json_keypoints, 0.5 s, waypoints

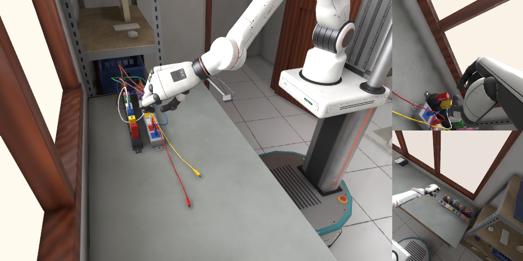R 781 92 182, 32 -46 -83, 94 22 25, 8, tips 24 46 155, 25 87 156, 9 62 105, -14 57 94, -30 56 85. Base. Camera 882 820 651, -25 -76 -61, -95 31 0
{"arm": {"points": [742.3, 146.8, 280.8, 768.2, 88.5, 178.2, 794.3, 94.6, 185.0], "thumb": [24.4, 45.7, 154.7], "index": [24.9, 87.5, 156.3], "middle": [9.3, 61.8, 105.0], "ring": [-13.8, 56.9, 93.6], "little": [-30.0, 55.6, 84.8]}, "base": [0.0, 0.0, 0.000]}

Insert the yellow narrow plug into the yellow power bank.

{"arm": {"points": [701.5, 133.5, 227.7, 722.0, 143.9, 109.2, 746.5, 149.4, 116.9], "thumb": [24.4, 45.8, 154.7], "index": [24.8, 87.1, 156.1], "middle": [9.1, 61.4, 104.8], "ring": [-13.9, 56.3, 92.9], "little": [-29.6, 55.6, 84.6]}}
